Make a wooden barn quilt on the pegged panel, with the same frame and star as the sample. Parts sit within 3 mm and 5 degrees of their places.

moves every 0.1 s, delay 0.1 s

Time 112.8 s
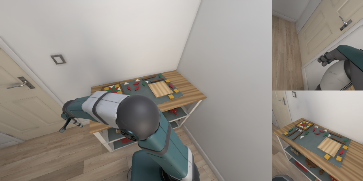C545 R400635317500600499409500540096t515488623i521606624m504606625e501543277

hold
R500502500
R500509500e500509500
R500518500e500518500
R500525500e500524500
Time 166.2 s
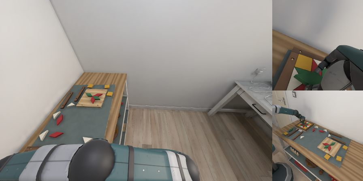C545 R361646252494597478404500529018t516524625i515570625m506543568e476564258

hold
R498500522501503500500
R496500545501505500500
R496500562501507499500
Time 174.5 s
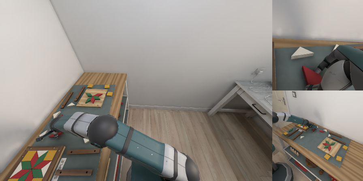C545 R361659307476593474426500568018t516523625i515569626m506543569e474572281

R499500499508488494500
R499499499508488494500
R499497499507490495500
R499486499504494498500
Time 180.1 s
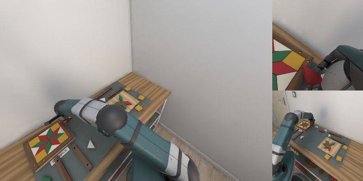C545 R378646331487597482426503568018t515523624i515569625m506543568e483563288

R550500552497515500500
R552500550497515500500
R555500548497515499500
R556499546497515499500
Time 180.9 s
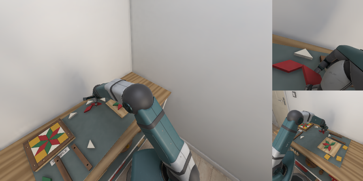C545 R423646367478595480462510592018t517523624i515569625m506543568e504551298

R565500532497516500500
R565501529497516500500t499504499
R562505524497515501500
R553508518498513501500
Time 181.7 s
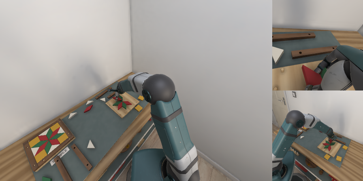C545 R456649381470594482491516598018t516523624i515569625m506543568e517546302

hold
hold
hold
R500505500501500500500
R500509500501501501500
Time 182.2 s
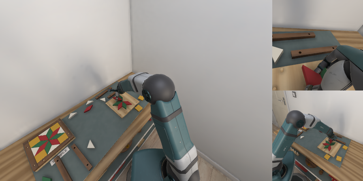C545 R456650382471594482491516598018t516523624i515569625m506543568e517546302

R500510500
R501506499
R503503499
R503501499
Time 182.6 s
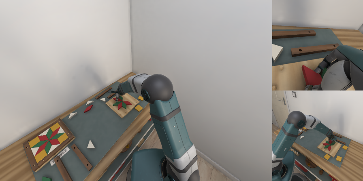C545 R457653381470594483492515599018t516523624i515569625m506543568e516547303

hold
R501500500
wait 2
Rt500503500i500497500
Rt500501500i500499500
Rt500499500i500501500
Rt500497500i500503500
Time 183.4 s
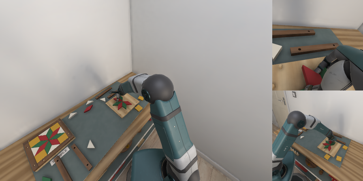C545 R457653381470594483492515599019t516523624i515570626m506543568e517547303

Rt500495500i500505500
Rt500493500i500508500m500500503
Rt500495500i500506500m500500504
Rm500500505
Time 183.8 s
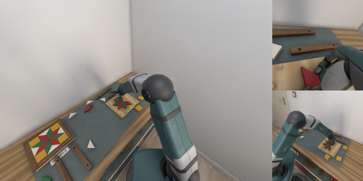C545 R457653381470594483492515599026t515518624i515575626m506543569e517547303

hold
hold
R500498500
R500494500
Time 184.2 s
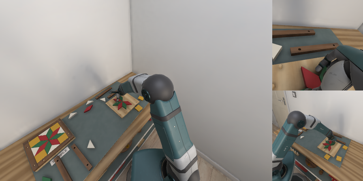C545 R457653381470594483492515599030t515516624i515578626m506543574e517547303

R498489500500499500500
R485484498501496499500
R468483495502491499500
R453488491504487499500
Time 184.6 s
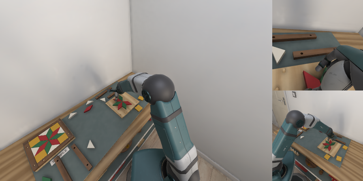C545 R453648381471594483488514598030t515516624i515578626m506543574e516546301

R444495488504485499500
R440499485504485499500
R440500482505485499500
R441499479505485500500
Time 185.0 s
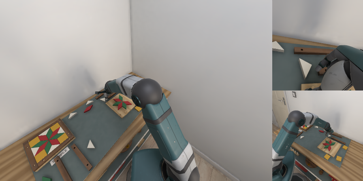C545 R428646375477596483465508593030t515516624i515578626m506543574e506551301

R442500477505485500500
R443503474505485500500
R446509473505486500500
R458519478504489501500
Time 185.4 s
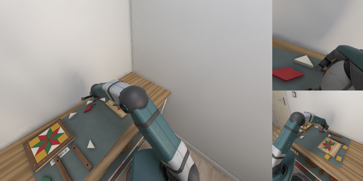C545 R406648365482597486446502584030t515516624i515578626m506543574e495558300

R471528484503493501500
R486522491
R495508496500499500500
hold
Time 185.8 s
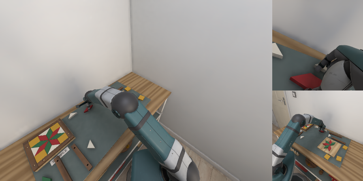C545 R398656361482597487441500580030t515516624i515578626m506543574e490563300

hold
hold
R500507500t500506500i500494500
R500513500
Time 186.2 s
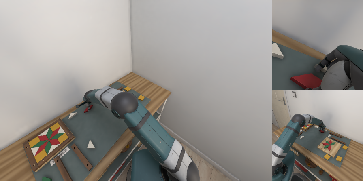C545 R398656361482597486441500580029t515516624i515577626m506543574e489564300

R500512500
Rt500504500i500494500
Rt500503500i500494500
Rt500503500i500494500
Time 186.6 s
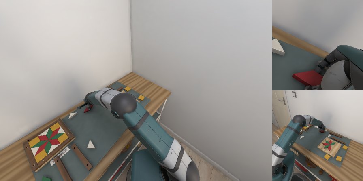C545 R398659361482597486441500580020t515522624i515571626m506543574e489565301

Rt499500500i500498499
R500500500501499500500t500503499i500496498m500500499
R500500500503495497500t500504499i500496499m500500497
R499500499505490494500t500505499i500495499
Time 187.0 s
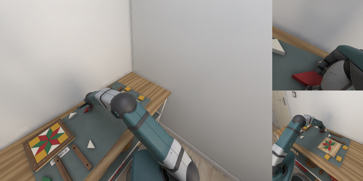C545 R398659361484598488438500579019t515522624i515568625m506543573e489566301

R498500499506487492500m500500497
R498500499507485492500m500500497
R499500499508485493500
R499500498509485493500
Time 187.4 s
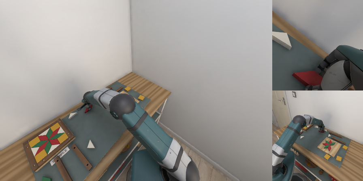C545 R398659361495600494426500567019t515522624i515568625m506543569e488567301

R499500498509485494500
R499500498509485494500
R500500498509485494500
R500500498510485495500
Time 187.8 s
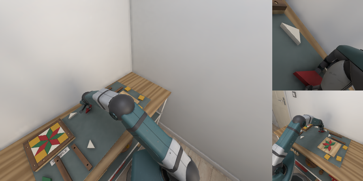C545 R398660361505599509412500547019t515522624i515568625m506543568e487567300

R499500498510485496500
R499500497510485496500
R500500498511485496500
R501500498511486497500
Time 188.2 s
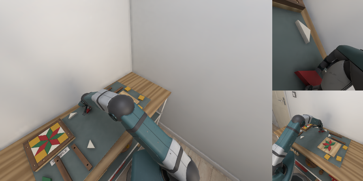C545 R397659360507596525404500527019t515522624i515568625m506543568e487566299

R501501498511487498500
R501499498510489498500
R500489499507493499500
R502477500
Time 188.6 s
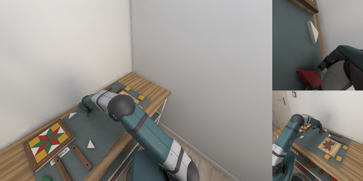C545 R398658360504592539401500511019t515522624i515568625m506543568e488564297

R511470507500502500500
R524470515498506500500
R539480524497509500500
R549490529497512500500
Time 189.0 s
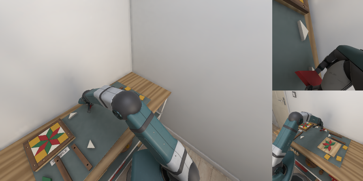C545 R404648364506592538401500516019t515522624i515568625m506543568e492558296

R555497531497513501500
R557498530497513501500
R559499527497513501500
R561500525497513500500
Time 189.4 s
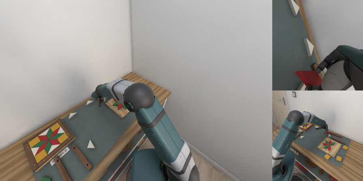C545 R426646376511594533406500534019t515522624i515568625m506543568e502552299

R562500522497514501500
R563499520497514501500
R563500517498514501500
R562502515498513501500
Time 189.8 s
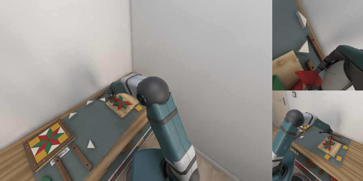C545 R451646384515595526414500552019t515522624i515568625m506543568e512547300

R556508511498512501500
R546513508498510501500
R528511505499506500500
hold
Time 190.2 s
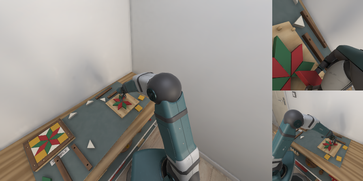C545 R472650388518596521424500565019t515522624i515568625m506543568e521544301

hold
R501500500
hold
hold
R500502499505498501500
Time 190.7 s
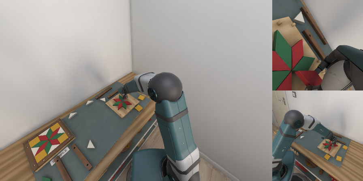C545 R473651388518596521424500565019t515522624i515568625m506543568e521544301

R500504498509497502500
R500507498508498502500
R500510500
R499510500
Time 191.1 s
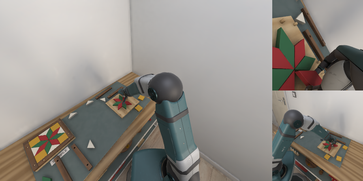C545 R473653388515594530422492563019t515522624i515568625m506543568e521543301

R499507500500500500500
R499503499
R498502500
hold
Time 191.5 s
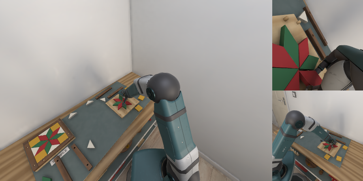C545 R472655388515594530422492563019t515522624i515568625m506543568e520545302

hold
hold
Rt500503500i501497500
Rt500501500i500499500
R500499500t500499500i500501500
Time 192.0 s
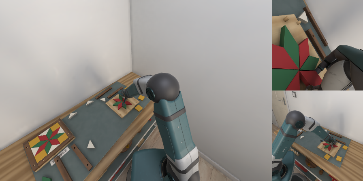C545 R472655388515594530422492563019t515522624i515569625m506543568e520545302

Rt500497500i500503500
Rt500495500i500505500
Rt500493500i500509500m500500502
Rt500496500i500507500m500500504
